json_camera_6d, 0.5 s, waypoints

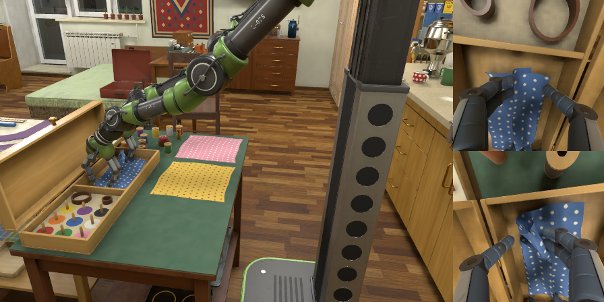R -406 18 1300, -15 89 43, 97 20 -9, 45, tips 0 -32 145, 12 30 146, -12 30 147. L -415 93 1139, -11 90 43, -99 -14 6, 45, tips 0 32 145, 12 -30 146, -12 -30 146. Base. Camera 1371, 1 -91 -42
{"right": {"position": [-0.406, 0.018, 1.300], "rotation": [0.169, -0.402, 0.900, 0.975, 0.204, -0.092], "gripper": 0.045, "thumb": [0.000, -0.032, 0.145], "index": [0.012, 0.030, 0.146], "middle": [-0.012, 0.030, 0.147]}, "left": {"position": [-0.415, 0.093, 1.139], "rotation": [-0.115, 0.414, -0.903, -0.988, -0.145, 0.059], "gripper": 0.045, "thumb": [0.000, 0.032, 0.145], "index": [0.012, -0.030, 0.146], "middle": [-0.012, -0.030, 0.146]}, "base": [0.000, 0.000, 0.000]}

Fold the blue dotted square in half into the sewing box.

{"right": {"position": [-0.390, -0.025, 1.282], "rotation": [0.169, -0.403, 0.900, 0.975, 0.204, -0.092], "gripper": 0.044, "thumb": [0.000, -0.032, 0.145], "index": [0.012, 0.031, 0.146], "middle": [-0.012, 0.031, 0.147]}, "left": {"position": [-0.403, 0.054, 1.117], "rotation": [-0.115, 0.414, -0.903, -0.988, -0.145, 0.059], "gripper": 0.045, "thumb": [0.000, 0.032, 0.145], "index": [0.012, -0.031, 0.146], "middle": [-0.012, -0.030, 0.146]}, "base": [0.000, 0.000, 0.000]}
